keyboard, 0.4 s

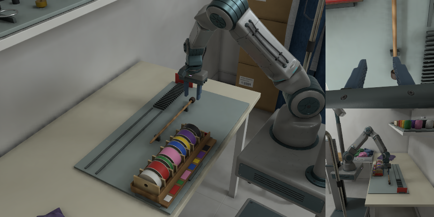R 113 779 1224, 0 100 -1, -85 0 52, 46. Base. Camera 897, -1 57 82, 100 2 0

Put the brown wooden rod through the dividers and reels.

> d8 f27 w70
